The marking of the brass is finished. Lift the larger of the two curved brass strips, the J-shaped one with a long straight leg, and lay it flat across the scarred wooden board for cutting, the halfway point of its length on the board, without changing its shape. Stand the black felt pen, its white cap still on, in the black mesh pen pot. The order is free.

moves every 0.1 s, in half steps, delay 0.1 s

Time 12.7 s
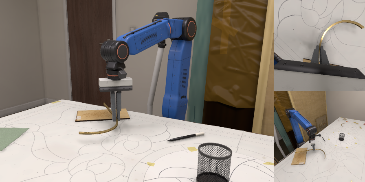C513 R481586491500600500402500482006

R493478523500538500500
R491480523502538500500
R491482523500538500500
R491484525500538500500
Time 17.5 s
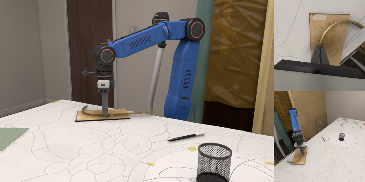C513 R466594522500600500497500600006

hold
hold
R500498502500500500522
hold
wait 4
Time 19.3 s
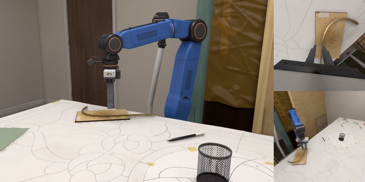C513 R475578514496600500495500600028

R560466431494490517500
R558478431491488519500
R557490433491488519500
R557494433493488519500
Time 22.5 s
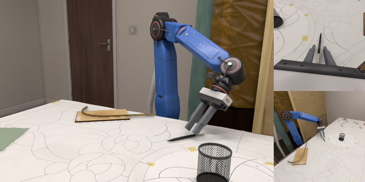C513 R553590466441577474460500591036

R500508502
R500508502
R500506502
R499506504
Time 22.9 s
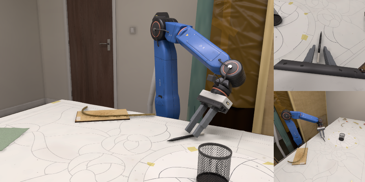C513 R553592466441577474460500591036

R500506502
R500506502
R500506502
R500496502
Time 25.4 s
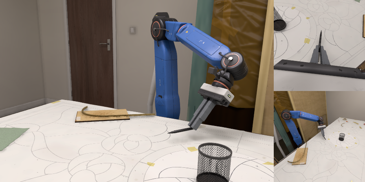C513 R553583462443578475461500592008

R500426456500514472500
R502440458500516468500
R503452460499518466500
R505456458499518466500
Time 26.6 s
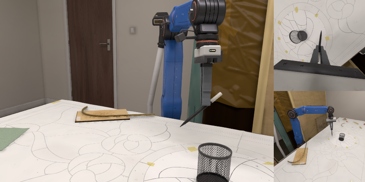C513 R555553431503599486505514599008

R503466446499518464500
R503466446499518466500
R505466444499518466500
R504466442499518464500
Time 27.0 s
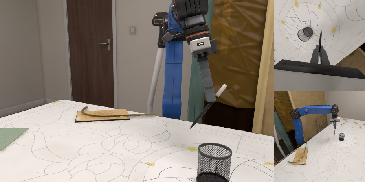C513 R556547419526595484521510597008

R504466440499518464500
R502464436500516466500
R501466428500514470500
R498470421499512476500
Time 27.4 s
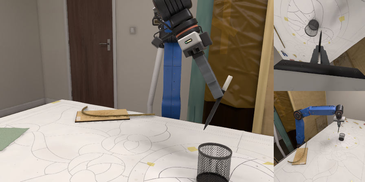C513 R557539403549585479536502593008

R498482427498508484500
R495496443
R499504464
R498506482
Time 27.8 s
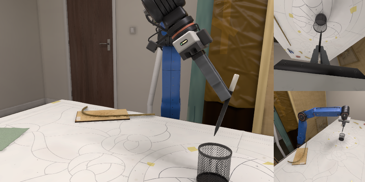C513 R556538391554581477539499592008

R499504494
hold
hold
hold
R497500504
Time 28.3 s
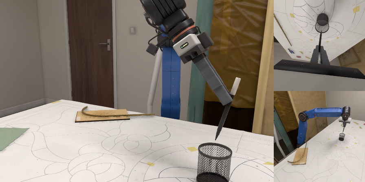C513 R556539389554581477539500592008

R497510504
R496524503
R495538505
R493552507
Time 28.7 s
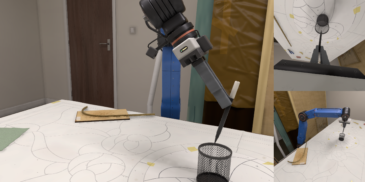C513 R556544389554581477539500592008

R491560507
R491562505
R493558505
R493550505
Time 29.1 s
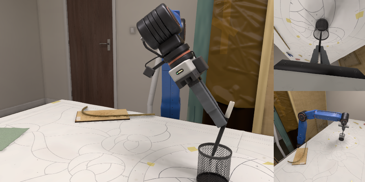C513 R554557390554581477539500592008

R493540505
R495532505
R495524505
R497514504
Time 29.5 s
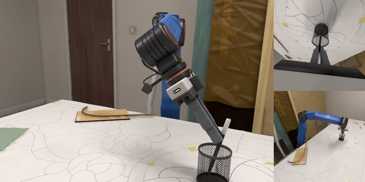C513 R553566391554581477539500592008

R497506504
hold
R498498502
hold
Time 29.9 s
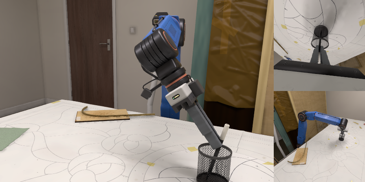C513 R553568391554581477539500592008

R500496502
R500494502500500500516
hold
hold
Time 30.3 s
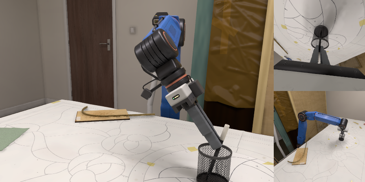C513 R553568391554581477539500592008

hold
hold
R497490504
R493484505
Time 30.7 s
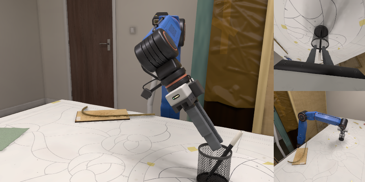C513 R553568391554581477539500592024

R487472508
R481462510
R474446513
R470434514500500500540
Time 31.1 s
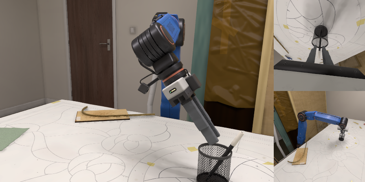C513 R550562392554581477539500592024

R466420516500500500540
R463412517500500500540
R463412517500500500540
R468418516500500500540
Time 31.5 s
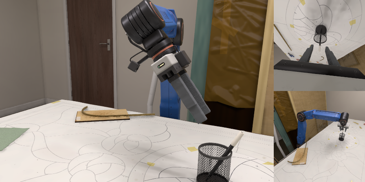C513 R543548395554581477540500592065

R472432512500500500540
R480446512500500498540
R487462508500500498540
R491476505500500500525
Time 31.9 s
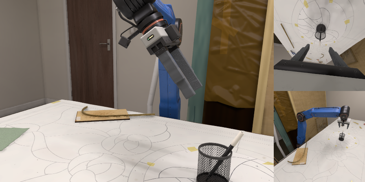C513 R537533398554581477540500592105

R496486503
hold
hold
hold
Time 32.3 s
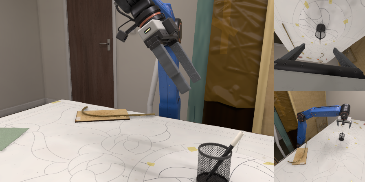C513 R537531398554581477540500592128

hold
hold
hold
hold
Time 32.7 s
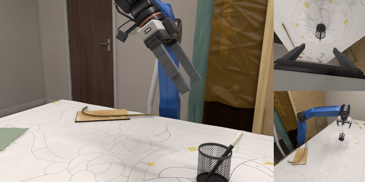C513 R537531398554581477540500592128

hold
hold
hold
hold
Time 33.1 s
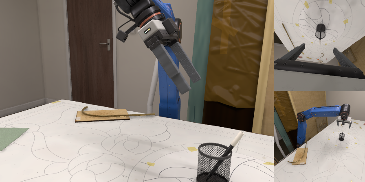C513 R537531398554581477540500592128

done
